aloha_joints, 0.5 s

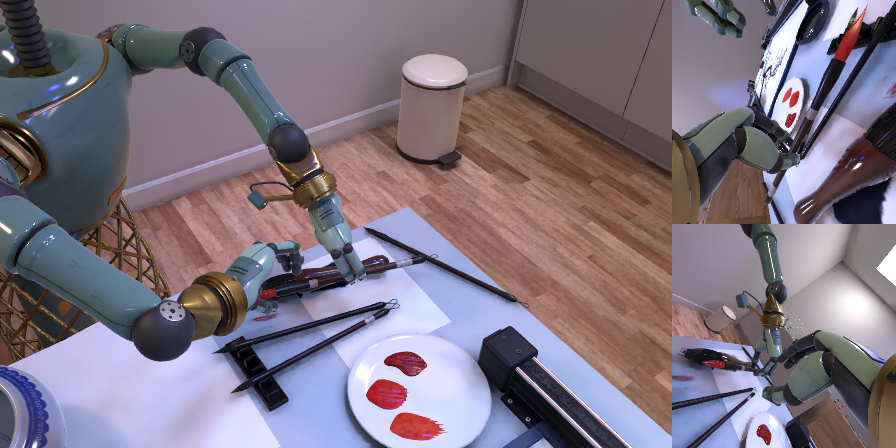R joints 129 41 11 61 36 -74 -114, 479 -228 149, 27 47 -84, 22 82 53, 38, tips 13 14 104, 18 64 106, 3 64 105. L joints 113 -20 31 48 -34 -19 -12, 543 -105 63, 35 8 -93, -56 82 -14, 8, tips 12 -27 105, 18 -49 105, 3 -48 105. Torso joints 539. Camera 650 -715 693, -16 74 -66, 98 21 1
[1.981, -0.353, 0.547, 0.836, -0.599, -0.331, -0.205, 0.10, 0.012, -0.027, 0.105, 0.018, -0.049, 0.105, 0.003, -0.048, 0.105, 2.256, 0.724, 0.199, 1.057, 0.636, -1.287, -1.996, 0.47, 0.013, 0.014, 0.104, 0.018, 0.064, 0.106, 0.003, 0.064, 0.105, 0.539]

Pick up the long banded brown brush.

[1.879, -0.082, 1.057, 0.992, -0.654, -0.367, -0.832, 0.00, 0.013, -0.037, 0.102, 0.017, -0.043, 0.103, 0.003, -0.045, 0.104, 2.251, 0.722, 0.200, 1.051, 0.637, -1.290, -1.996, 0.47, 0.012, 0.014, 0.105, 0.018, 0.064, 0.106, 0.003, 0.065, 0.105, 0.539]
